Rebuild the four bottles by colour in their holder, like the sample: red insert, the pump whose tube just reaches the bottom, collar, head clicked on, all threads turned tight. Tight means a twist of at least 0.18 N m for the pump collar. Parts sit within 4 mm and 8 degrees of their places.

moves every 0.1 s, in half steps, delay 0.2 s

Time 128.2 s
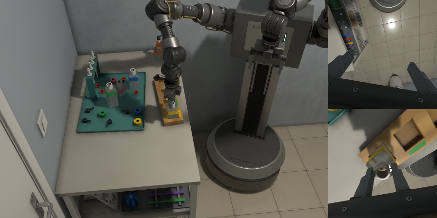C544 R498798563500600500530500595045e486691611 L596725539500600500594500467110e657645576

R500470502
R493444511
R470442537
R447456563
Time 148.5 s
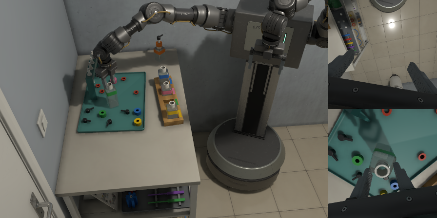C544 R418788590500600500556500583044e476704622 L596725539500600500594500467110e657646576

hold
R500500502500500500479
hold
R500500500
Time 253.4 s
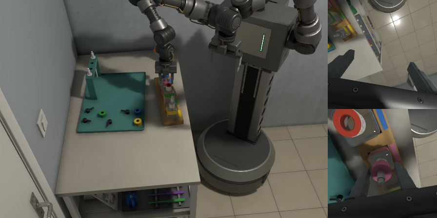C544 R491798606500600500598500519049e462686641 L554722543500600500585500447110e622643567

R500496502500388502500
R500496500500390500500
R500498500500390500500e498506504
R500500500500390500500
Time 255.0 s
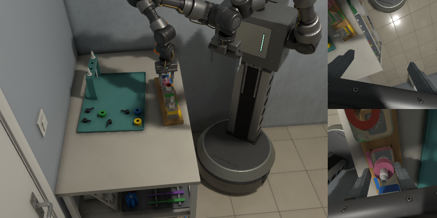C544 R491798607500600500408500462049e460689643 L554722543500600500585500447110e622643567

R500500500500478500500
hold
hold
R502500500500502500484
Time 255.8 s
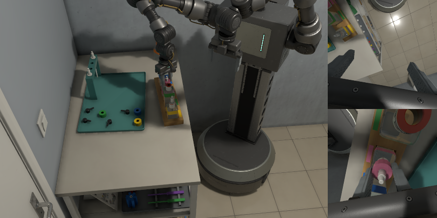C544 R491798607500600500422500437037e460689643 L554722543500600500585500447110e622643567

R500502500500546500500
R500504500500588500500
R500504500500606500500e500502496
R500504500500612500500
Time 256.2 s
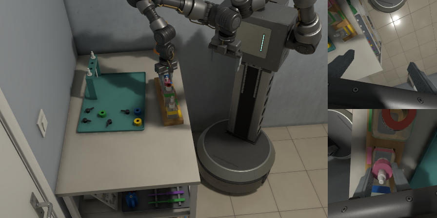C544 R491798607500600500406500466037e460689643 L554722543500600500585500447110e622643567

R500504498500612498500
R500502498500612498500
R502502498500612500500
R502502500502610500500e501502494
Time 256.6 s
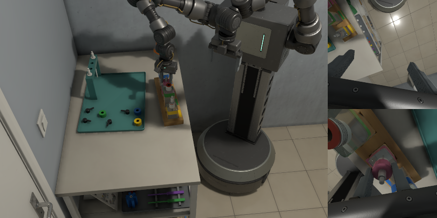C544 R491798606500600499412501547037e461688643 L554722543500600500585500447110e622643567

R500502500502610500500
R500504500500610500500
R500504500500612500500
R500502500500614498500
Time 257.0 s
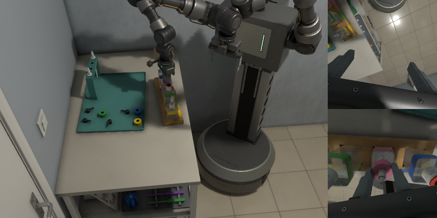C544 R491798606500600499475501597037e461688642 L554722543500600500585500447110e622643567

R500502502502610498500e500502498
R500502502502610498500
R500502502500610498500
R500502504500610498500
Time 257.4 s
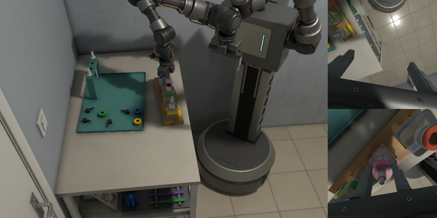C544 R491798606500600499547501588037e462687641 L554722543500600500585500447110e622643567

R502502504502610498500
R502502502502610498500e500500496
R502502502500610498500
R502502502500602498500
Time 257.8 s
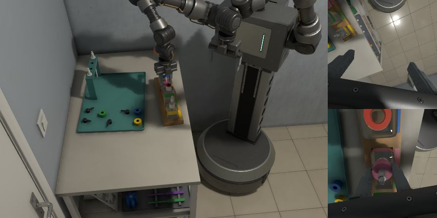C544 R491798606499600500597501524037e462686641 L554722543500600500585500447110e622643567

R500502502500562498500
R500502500500522498500
hold
hold
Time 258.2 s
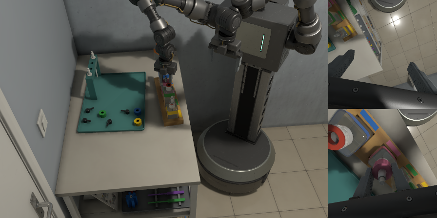C544 R490798606500600500594500466037e463686641 L554722543500600500585500447110e622643567

R502502500500500500512
hold
hold
hold
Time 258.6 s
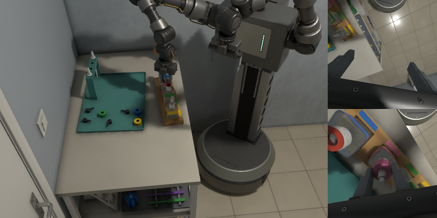C544 R491798606499600500594501465037e463685640 L554722543500600500585500447110e622643567

R500498500500492498500
R500498500500454500500
R500500500500412500500
R500500500500392500500e493508505
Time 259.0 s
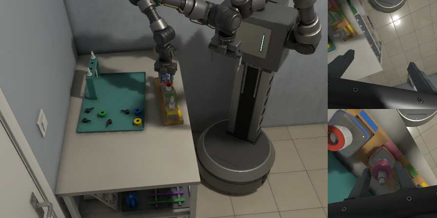C544 R491798607500600500596500472049e463686641 L554722543500600500585500447110e622643567

R500500500500388500500
R500502502500390500500
R500500500500390500500
R500500500500390500500
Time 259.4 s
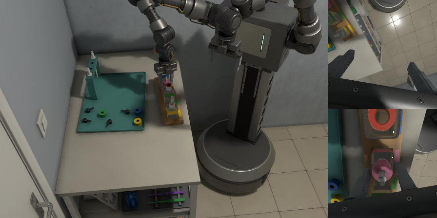C544 R491799607500600500582500557049e462687641 L554722543500600500585500447110e622642567

R500500500500390500500e496508504
R500500500500390500500
R500500500500392502500
R500500500500392502500
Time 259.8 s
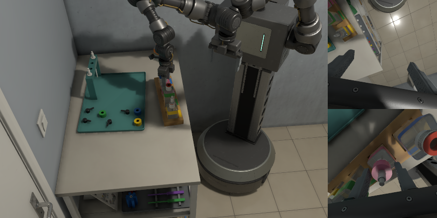C544 R491799607501600500512500599049e461688642 L554722543500600500585500447110e622642567

R502498500500390500500e495506506
R500498500500388500500
R500500500500390500500
R500500500500390500500
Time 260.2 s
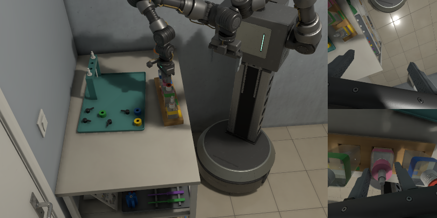C544 R491798607500600500435500576049e461689642 L554722543500600500585500447110e622642567

R502500500500388500500
R502500500500388500500e495508506
R500500500500392500500
R500500500500392500500
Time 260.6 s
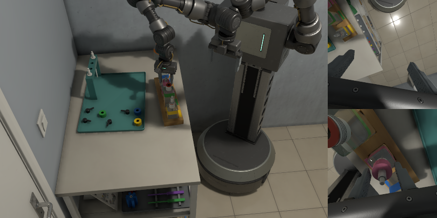C544 R491799607500600500400500503049e460689642 L554722543500600500585500447110e622643567

R500500500500396500500
R500500500500434500500
hold
hold
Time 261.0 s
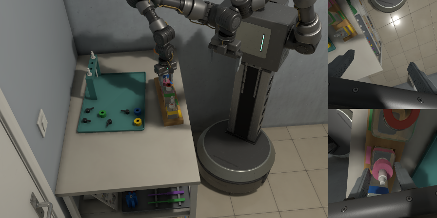C544 R491799607500600500419500441049e460690643 L554722543500600500585500447110e622643567

R500500500500500500500
hold
hold
R502500500500500500484
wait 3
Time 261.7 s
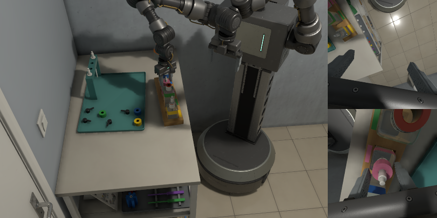C544 R491799607500600500422500438042e460690643 L554722543500600500585500447110e622643567

R500500500500508500500
R500500500500548500500
R500502500500588500500e498504500
R500502500500608500500
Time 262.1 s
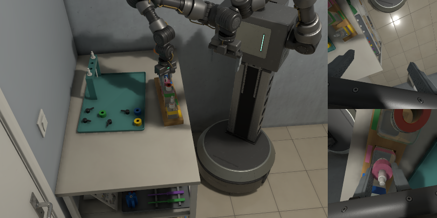C544 R491799607500600500418500443037e460689642 L554722543500600500585500447110e622643567

R500502500500610500500
R500502500500612500500
R502502500500612500500
R502502500500610500500e500502498
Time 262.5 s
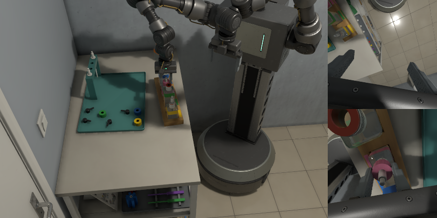C544 R491799606500600500402500519037e460689642 L554722543500600500585500447110e622643567

R502502500500610500500
R500502500500610500500
R500502500500610500500
R500502500500610500500e500500496
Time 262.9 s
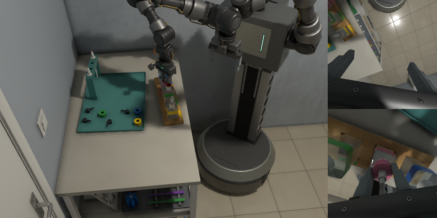C544 R491799606500600499448500586037e461688642 L554722543500600500585500447110e622643567

R500502500500610500500
R500502500500612498500
R500502500500612498500
R500502500500610500500e500500498
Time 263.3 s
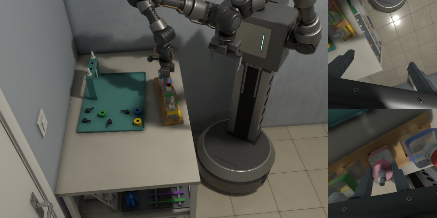C544 R491799606500600500529500596037e461688641 L554722543500600500585500447110e622643567

R500502500500610500500
R500502500500610498500
R500502500500610498500
R500502502500612500500
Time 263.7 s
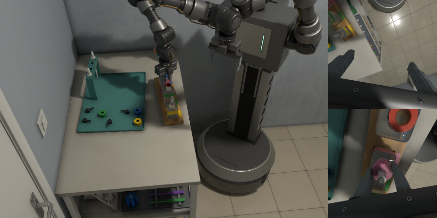C544 R491799606500600500590500543037e462687641 L554722543500600500585500447110e622643567

R500502502500604500500e498502500
R500502500500564500500
hold
R500502500500504500500
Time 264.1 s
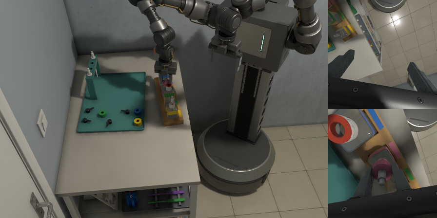C544 R491799606500600500595500468037e462687640 L554722543500600500585500447110e622642567

hold
hold
R500502502500498500512
hold
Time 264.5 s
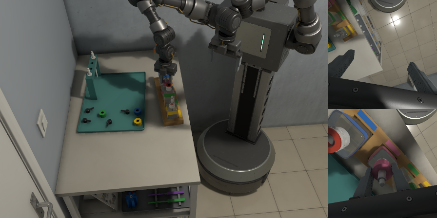C544 R491799606500600500593500463037e462687640 L554722543500600500585500447110e622643567

hold
hold
R500500500500492500500
R500498498500454500500
R502498498500412500500
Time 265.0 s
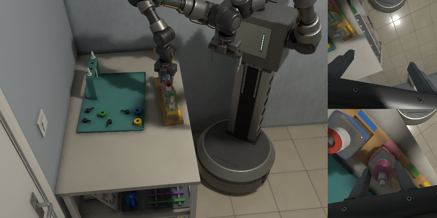C544 R490800607500600500594500465049e462687640 L554722543500600500585500447110e622643567

R502498500500392500500
R500498502500388500500
R500498500500390500500e495506506
R500500500500390500500
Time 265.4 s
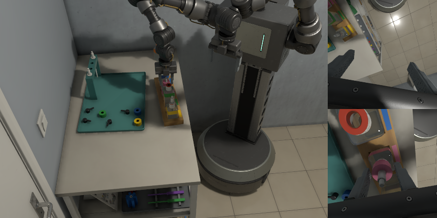C544 R491799606500600500596500528049e462687641 L554722543500600500585500447110e622643567

R500500500500388500500
R500500500500388502500
R500498500500390502500e498506502
R502498500500390500500
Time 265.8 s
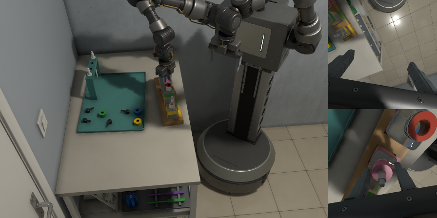C544 R491799607500600500543500590049e461688641 L554722543500600500585500447110e622642567

R500500500500390500500
R500500500500390500500
R500500500500388500500
R500500500500390502500e498506502
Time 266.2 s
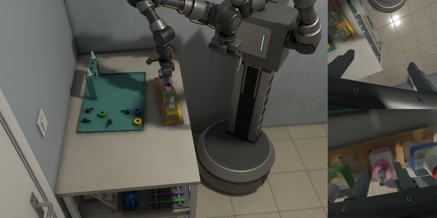C544 R491799606500600500462500593049e461689642 L554722543500600500585500447110e622643567

R500500500500390502500
R502500500500388500500
R500500500500390500500
R500500500500388500500e496506504
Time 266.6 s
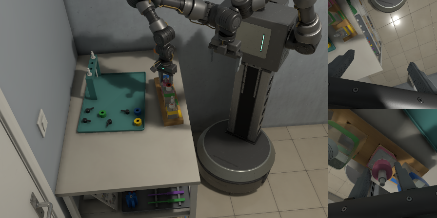C544 R491799606500600500406500534049e460689642 L554722543500600500585500447110e622643567

R500500500500388500500
R500500500500398500500
R500500500500436500500
hold
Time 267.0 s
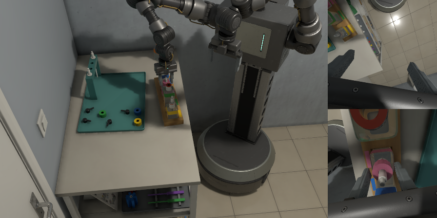C544 R491799606500600500411500453049e460690643 L554722543500600500585500447110e622642567

hold
hold
R500498500500500500484
hold
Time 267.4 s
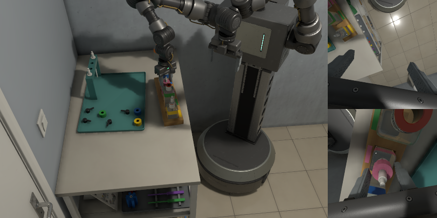C544 R491799607500600500422500438049e460690643 L554722543500600500585500447110e622642567

hold
hold
R502502500500526500500
R502504500500570500500e500504498
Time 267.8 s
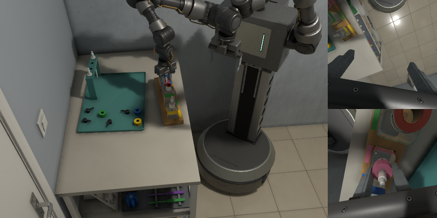C544 R490799606500600500422500437037e460690643 L554722543500600500585500447110e622642567

R502504500500600500500
R502504500500610500500
R500504500500612500500e498502496
R500504500500612500500
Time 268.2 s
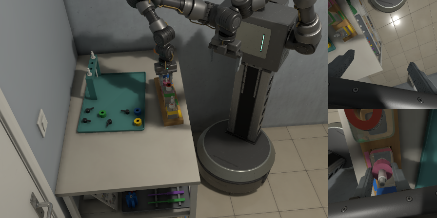C544 R491799607500600500400500497037e460689642 L554722543500600500585500447110e622643567

R500504500500612500500
R500504500500612500500
R500504500500610500500
R500504500500610500500e498504500
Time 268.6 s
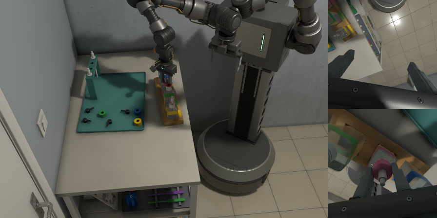C544 R491799606500600500431500573037e461689641 L554722543500600500585500447110e622642567

R500504500498614500500
R500504500498612500500
R500504500500612498500
R500504500500612498500
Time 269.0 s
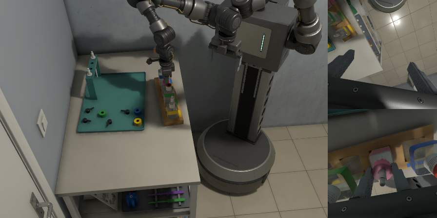C544 R491799606500600500508500600037e461688641 L554722543500600500585500447110e622643567

R500504500500614500500
R500504500500612500500e498504498
R500504500500610500500
R500504500500612500500
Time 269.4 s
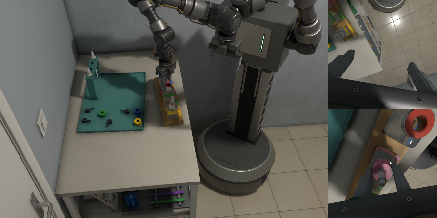C544 R491799606500600500572500569037e462687641 L554722543500600500585500447110e622643567

R500504500500612500500
R500504500500614500500
R500504500498588500500
R500504500498544500500
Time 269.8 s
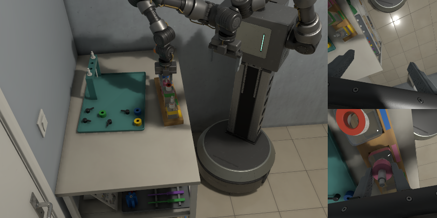C544 R491800606500600500598500482037e462687640 L554722543500600500585500447110e622643567

hold
hold
R500504500500500498512
hold
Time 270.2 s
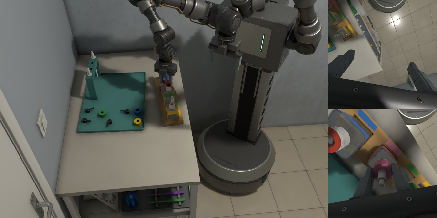C544 R491800606500600500593500464037e462686640 L554722543500600500585500447110e622643567

R500502500500500500500
R500500500
R502500500500492500500
R502498500500454500500e496506504
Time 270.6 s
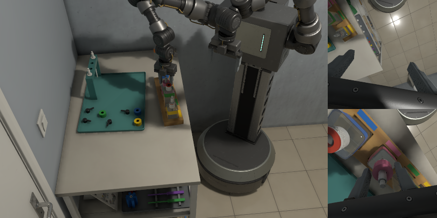C544 R490800606500600500593500464049e462687640 L553722543500600500585500447110e622643567

R500498500500414500500
R500500502500396500500
R500500500500390502500
R500498500500388502500
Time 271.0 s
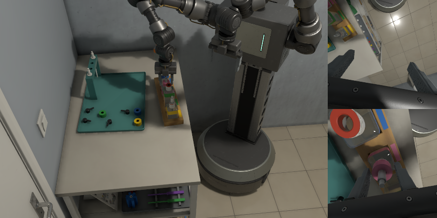C544 R491800606500600500599500517049e461688641 L554722543500600500585500447110e622642567

R500498500500390500500e497506506
R500498500500390500500
R500500500500390500500
R500500500500390502500e498506500
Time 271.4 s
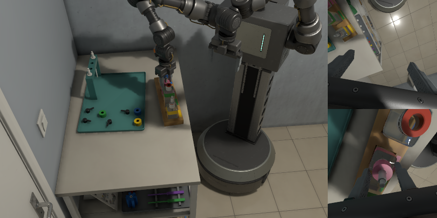C544 R491800606500600500553500585049e461688641 L554722543500600500585500447110e622643567

R502500500500392502500
R502500500500392500500
R500500500500390500500
R500500500500390500500
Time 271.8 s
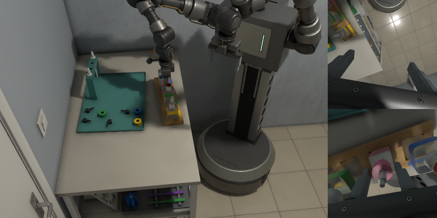C544 R491800606500600500474500596049e461689641 L554722543500600500585500447110e622643567

R500500500500390502500e498506500
R500500500500390502500
R500500500500390500500
R500500500500390500500
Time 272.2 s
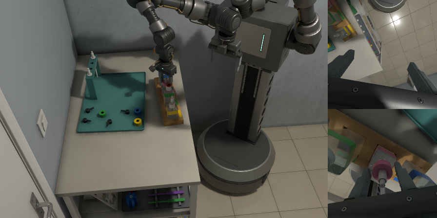C544 R491800606500600500411500545049e460690642 L554722543500600500585500447110e622643567

R500500500500390500500e498506502
R502500500500390500500
R500500500500400500500
R500498500500438502500
